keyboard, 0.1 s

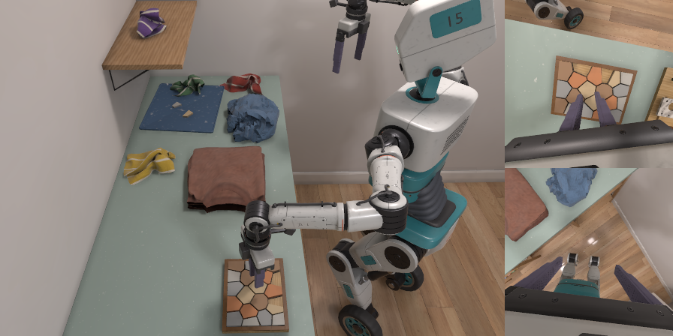R 343 685 1334, 0 100 0, 69 0 72, 128. L 13 986 637, 0 100 0, 34 0 -94, 29. Base. Camera 1060, 0 67 74, 100 0 0

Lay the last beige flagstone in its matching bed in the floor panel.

L> a6 r4 w25 q1 z32
